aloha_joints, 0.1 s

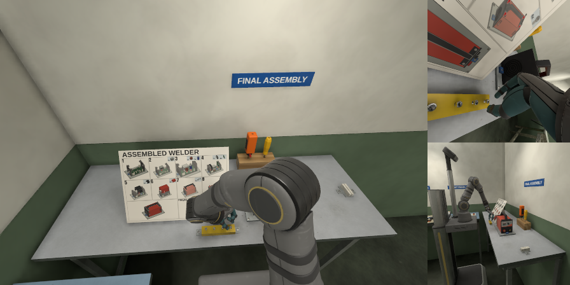R joints -12 21 27 131 -57 62 120, 335 72 55, -24 -24 -94, 70 -71 0, 10, tips 13 23 105, 13 55 105, 5 37 63. Torso joints 583. Base. Camera 24 154 715, 77 -5 -64, -7 -100 0
[-0.203, 0.370, 0.469, 2.293, -1.000, 1.090, 2.089, 0.13, 0.013, 0.023, 0.105, 0.013, 0.055, 0.105, 0.005, 0.037, 0.063, 0.583, 0.000, 0.000, 0.000]

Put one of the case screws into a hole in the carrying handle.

[-0.202, 0.376, 0.466, 2.295, -1.007, 1.085, 2.094, 0.13, 0.013, 0.023, 0.105, 0.013, 0.055, 0.105, 0.005, 0.037, 0.063, 0.583, 0.000, 0.000, 0.000]
